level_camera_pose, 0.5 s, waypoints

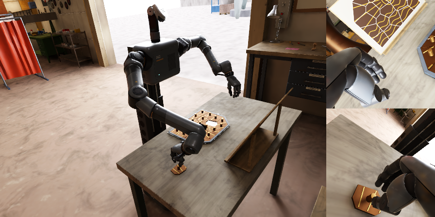R 1 747 799, -3 100 7, -49 -7 87, 20, tips 17 29 123, 25 66 124, 6 65 124, -13 40 67. L 435 659 1340, 2 100 -7, -41 8 91, 21, tips 16 -28 123, 25 -65 124, 6 -65 125, -13 -40 66. Base. Camera 802, -5 47 88, 99 10 0
R500687450497600507451493587020t500500500i500500500m500500500r500500500 L609665585502600493459508591021t500500500i500500500m500500500r500500500 B500500500

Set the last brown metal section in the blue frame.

R500694450497600507451493587010t500506500i500494500m500494500 Li500501500
